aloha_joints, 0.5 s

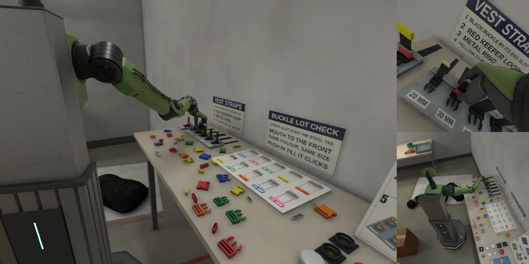R joints 38 37 49 -65 51, 575 -592 44, 3 -2 -100, 38 -92 3, 5, tips 15 37 124, 24 57 125, 7 55 125, -11 43 55. Torso joints 705. Base. Camera -642 -326 439, 93 -19 -32, -20 -98 1
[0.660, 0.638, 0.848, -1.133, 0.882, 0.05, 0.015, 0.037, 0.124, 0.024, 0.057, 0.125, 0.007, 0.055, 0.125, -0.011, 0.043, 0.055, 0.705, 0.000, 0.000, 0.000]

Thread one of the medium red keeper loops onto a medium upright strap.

[0.661, 0.648, 0.889, -1.176, 0.876, 0.15, 0.015, 0.031, 0.124, 0.024, 0.064, 0.125, 0.007, 0.063, 0.126, -0.011, 0.042, 0.057, 0.705, 0.000, 0.000, 0.000]
